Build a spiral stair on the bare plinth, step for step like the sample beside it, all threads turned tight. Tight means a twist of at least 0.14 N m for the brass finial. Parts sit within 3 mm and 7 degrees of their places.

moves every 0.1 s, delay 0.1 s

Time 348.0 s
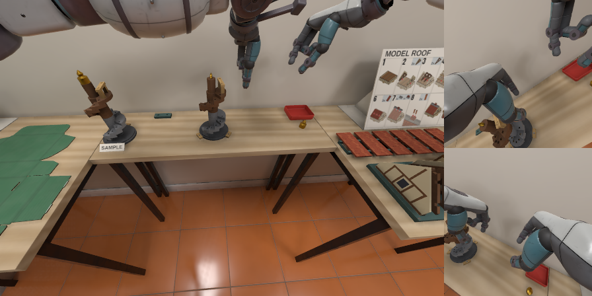C548 R562538381466594497473494596022t521528653i523588655m509554593e655522270 L522554378502600501490501400023t521472653i522412655m509445592e408505316

R529479515497490496500 L545522503501517500500t500499500i500502500e525517512
R521484511498493497500 L543523503501516499500t500496500i500505500m500500499e526516512
R514490507499495497500 L542525503501516499500t500492499i501508498m500501496e525517510
R509495504499497498500 L541527503501516500500t500500501i500498500m500500501
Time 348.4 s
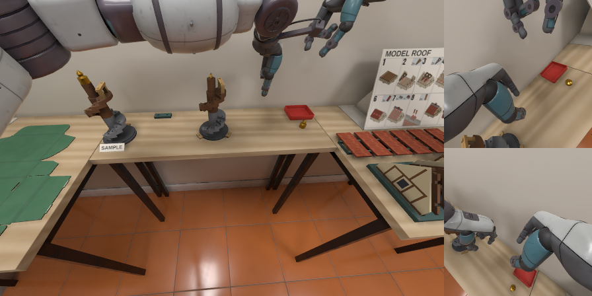C548 R572530385471595490462498592022t521528653i523588655m509554593e652519275 L540563380501600501467501406017t522469653i523417654m509446591e419512321

R504497503 L541528503501515500500t500503501
R502499501 L541529503501515499500
R501499501500500499500 L541528503501516499500t500501500e528522507
L541528503501516499500e531519506
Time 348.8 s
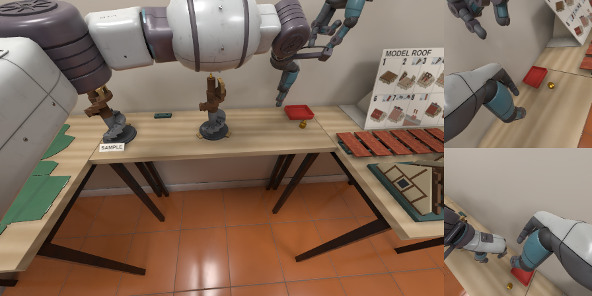C548 R573529386472595489461499592022t521528653i523588655m509554593e651519276 L558575381501600501446502416022t521471654i523413655m509445593e432521325

R500500500 L541528503501515499500e533520505
L540528503501514499500
L538527503501514500500
L534524503501513500500
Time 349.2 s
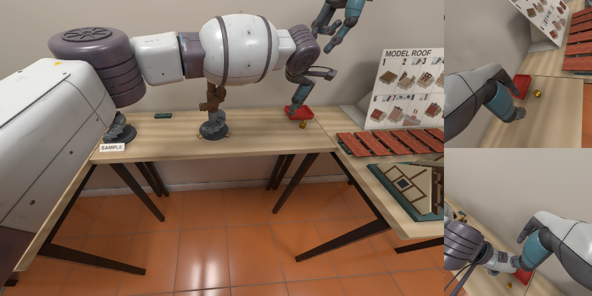C548 R573530386473596489461500592022t521528653i523588655m509554593e651519276 L575586382501600502429502429021t521471653i522413655m509445593e447530326

L526519503501510499500
L518514501501507499500e517510500
L511508501501505499500
L507504501500503499500
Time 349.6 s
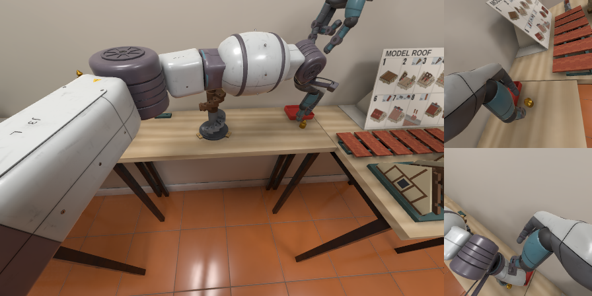C548 R573529386473596489461500592022t521528653i523588655m509554593e651519276 L583592383501600502421502438021t521471653i522413655m509445593e455534326

L504503500
L502502500
hold
hold
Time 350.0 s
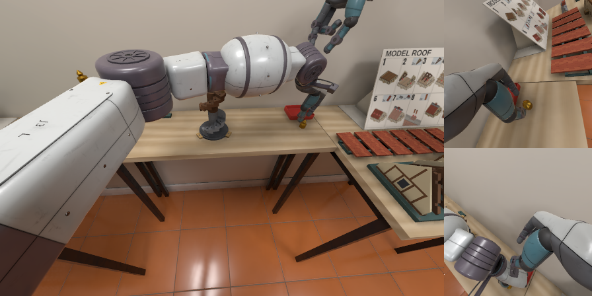C548 R573529386473596489461499592022t521528653i523588655m509554593e651519276 L585593383502600502421503439021t521471653i522413655m509445593e456536326

L502504497
L504510494
L505516494
L503518496
L501515498
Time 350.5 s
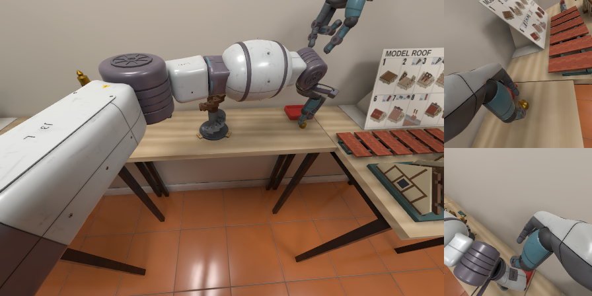C548 R573529386473596489461499592022t521528653i523588655m509554593e651519276 L586597381502600502421503439021t521471653i522413655m509445593e457539326

L500510499
L500505500
L500503500
hold
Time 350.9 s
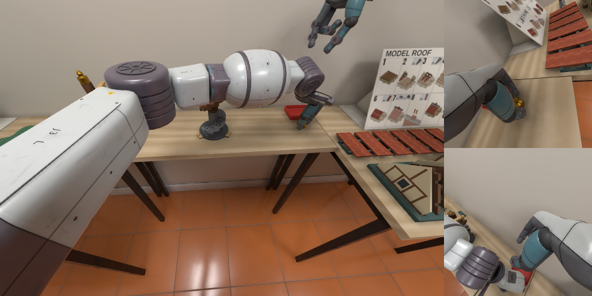C548 R573529386473596489461499592022t521528653i523588655m509554593e651519276 L586601380502600502421503439021t521471653i522413655m509445593e457541326

hold
L499501500e498496500
L498501500t500501500
hold
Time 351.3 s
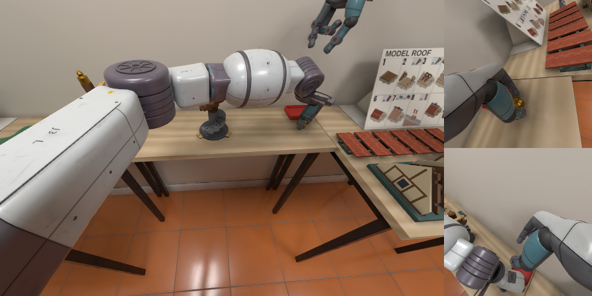C548 R573530386473596489461499592022t521528653i523588655m509554593e651519276 L586601380502600502421503439021t522470653i522413655m509445593e456539326

L498501500
hold
hold
hold
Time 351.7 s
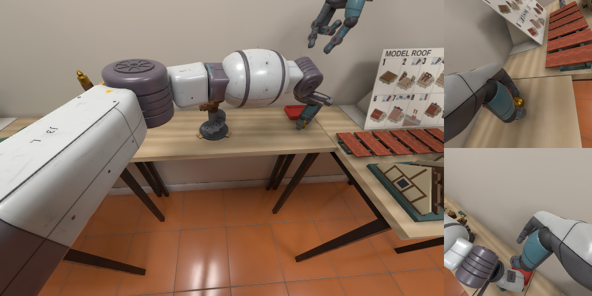C548 R573530386473596489461499592022t521528653i523588655m509554593e651519276 L585601380502600502421503439021t522470653i523413655m509445593e456540326

Lt499499500i500502500
Lt499495500i500505500
Lt500492500i501508500
L500502501t500490500i501510500
Lt500497499i500503499m500500499
Lt500494498i501505498m500500497
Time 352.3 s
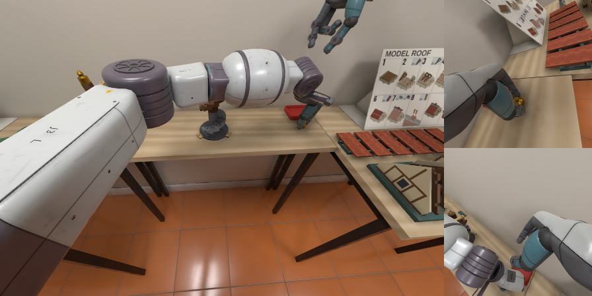C548 R573529386473596489461499592022t521528653i523588655m509554593e651519276 L585601381502600502421502439011t522464654i523421655m509445593e456540326

Lt500491497i501508497m500501496
Lt501490498m500501496
L501501500m500500496
Lm500500496
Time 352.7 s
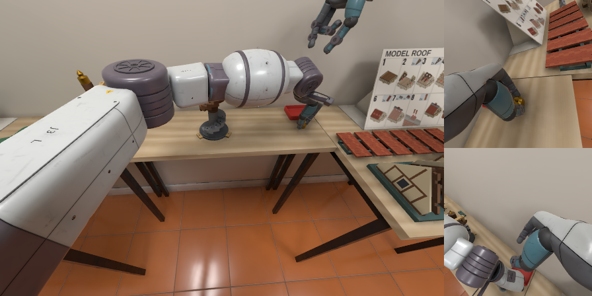C548 R573529386473596489461499592022t521528653i523588655m509554593e651519276 L585601381502600502421502439009t522463653i523422654m509446588e456540326

Li501508498m500500496
Lm500500496
hold
Lm500500496
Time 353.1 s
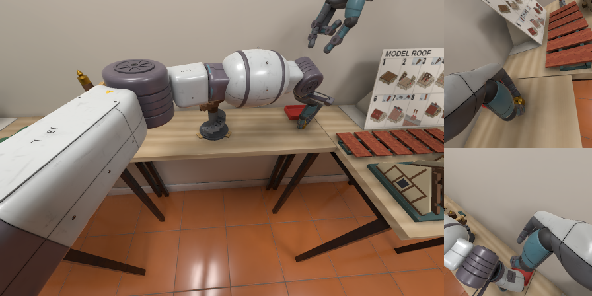C548 R573529386473596489461499592022t521528653i523588655m509554593e651519276 L585601380502600502421502439009t521463653i523422654m509446583e456540326

hold
L500500500
L500493500m500499498
L498485500501499500500
